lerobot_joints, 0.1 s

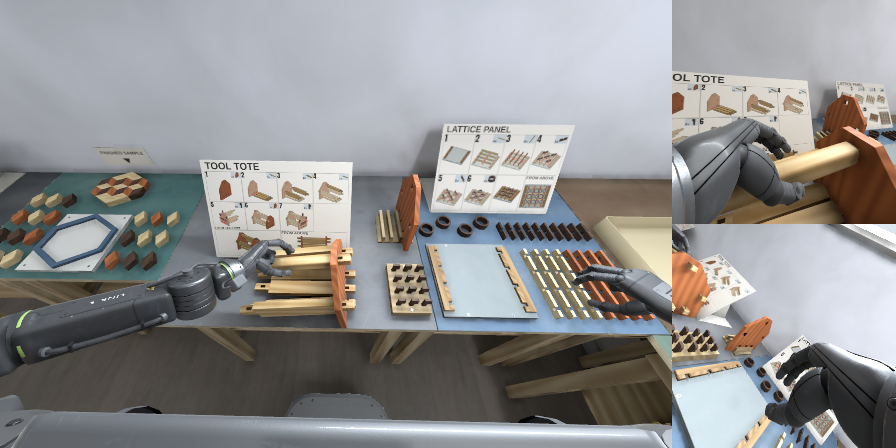R joints 37 118 -86 111 34 34 43, 332 -480 226, 38 18 -91, 82 38 42, 31, tips 13 17 104, 20 61 106, 5 61 105, -8 34 55, -18 32 50. L joints 32 70 -71 131 -9 -25 123, 416 119 177, 14 -74 -66, -99 -5 -15, 39, tips 13 -13 104, 20 -65 106, 5 -65 105, -8 -34 55, -18 -33 50. Torso joints 856. Base. Camera 128 1 671, 63 1 -78, 2 -100 0
{"right_j1.pos": 36.7, "right_j2.pos": 117.8, "right_j3.pos": -85.7, "right_j4.pos": 110.8, "right_j5.pos": 34.2, "right_j6.pos": 34.2, "right_j7.pos": 42.8, "right_grip.pos": 38, "right_thumb_x.pos": 12.6, "right_thumb_y.pos": 17.4, "right_thumb_z.pos": 104.5, "right_index_x.pos": 19.9, "right_index_y.pos": 60.7, "right_index_z.pos": 105.7, "right_middle_x.pos": 5.0, "right_middle_y.pos": 60.6, "right_middle_z.pos": 105.4, "right_ring_x.pos": -8.0, "right_ring_y.pos": 33.9, "right_ring_z.pos": 55.3, "right_little_x.pos": -17.9, "right_little_y.pos": 32.4, "right_little_z.pos": 50.0, "left_j1.pos": 31.8, "left_j2.pos": 69.9, "left_j3.pos": -71.0, "left_j4.pos": 130.7, "left_j5.pos": -8.5, "left_j6.pos": -24.9, "left_j7.pos": 123.3, "left_grip.pos": 48, "left_thumb_x.pos": 12.8, "left_thumb_y.pos": -13.3, "left_thumb_z.pos": 104.3, "left_index_x.pos": 20.0, "left_index_y.pos": -64.8, "left_index_z.pos": 105.7, "left_middle_x.pos": 5.2, "left_middle_y.pos": -65.0, "left_middle_z.pos": 105.2, "left_ring_x.pos": -7.9, "left_ring_y.pos": -33.6, "left_ring_z.pos": 55.0, "left_little_x.pos": -18.0, "left_little_y.pos": -32.6, "left_little_z.pos": 49.8, "t1.pos": 856.4, "forward.pos": 0.0, "left.pos": 0.0, "turn_left.pos": 0.0}

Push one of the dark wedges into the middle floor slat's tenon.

{"right_j1.pos": 36.7, "right_j2.pos": 117.8, "right_j3.pos": -85.7, "right_j4.pos": 110.8, "right_j5.pos": 34.2, "right_j6.pos": 34.2, "right_j7.pos": 42.8, "right_grip.pos": 38, "right_thumb_x.pos": 12.7, "right_thumb_y.pos": 16.8, "right_thumb_z.pos": 104.5, "right_index_x.pos": 19.9, "right_index_y.pos": 60.7, "right_index_z.pos": 105.7, "right_middle_x.pos": 5.0, "right_middle_y.pos": 60.5, "right_middle_z.pos": 105.4, "right_ring_x.pos": -8.0, "right_ring_y.pos": 34.4, "right_ring_z.pos": 55.1, "right_little_x.pos": -17.8, "right_little_y.pos": 32.4, "right_little_z.pos": 50.1, "left_j1.pos": 33.1, "left_j2.pos": 70.5, "left_j3.pos": -71.3, "left_j4.pos": 131.7, "left_j5.pos": -6.7, "left_j6.pos": -25.5, "left_j7.pos": 122.5, "left_grip.pos": 48, "left_thumb_x.pos": 12.8, "left_thumb_y.pos": -13.4, "left_thumb_z.pos": 104.4, "left_index_x.pos": 20.4, "left_index_y.pos": -64.9, "left_index_z.pos": 105.7, "left_middle_x.pos": 5.2, "left_middle_y.pos": -65.1, "left_middle_z.pos": 105.1, "left_ring_x.pos": -7.9, "left_ring_y.pos": -34.0, "left_ring_z.pos": 55.3, "left_little_x.pos": -17.9, "left_little_y.pos": -32.6, "left_little_z.pos": 49.9, "t1.pos": 856.5, "forward.pos": 0.1, "left.pos": 0.1, "turn_left.pos": 0.0}
